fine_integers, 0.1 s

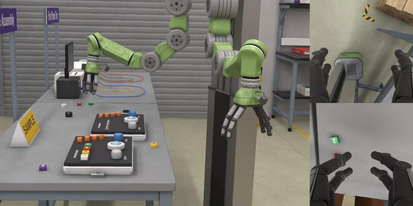R 456 -442 92, 14 0 -99, 4 100 1, 38, tips 18 -27 147, 18 27 147, -18 27 147, -18 -27 146. L 213 615 127, 0 -1 -100, 100 -5 0, 126, tips 18 74 147, 18 -74 147, -18 -74 147, -18 74 147. Base. Camera 1051 1829 518, -38 -90 -20, -92 39 2
45636,-44195,9157,649,29999,59,3772,1844,-2674,14698,1842,2698,14660,-1842,2703,14661,-1842,-2710,14644,21318,61542,12747,22696,21626,-27,12610,1842,7400,14657,1842,-7407,14654,-1842,-7408,14654,-1842,7408,14654,0,0,0

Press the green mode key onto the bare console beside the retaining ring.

44840,-49242,7708,60,30003,-58,3819,1844,-2748,14634,1842,2643,14632,-1842,2643,14653,-1842,-2720,14638,21310,61513,12768,22706,21634,-30,12610,1842,7401,14657,1842,-7409,14653,-1842,-7409,14653,-1842,7408,14653,-6,-1,-3
